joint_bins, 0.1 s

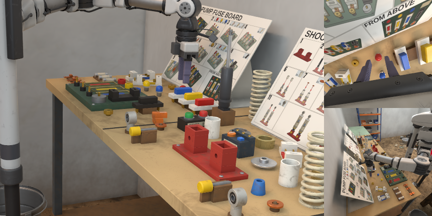R joints -7 100 93 89 80 87 142, 685 -340 828, 0 0 -100, -68 -73 0, 38. Torso joints 526. Base. Camera -802 -1135 1208, 83 48 -28, 52 -85 6

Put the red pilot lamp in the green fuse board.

127 127 128 129 129 127 127 88 128 128 128 128
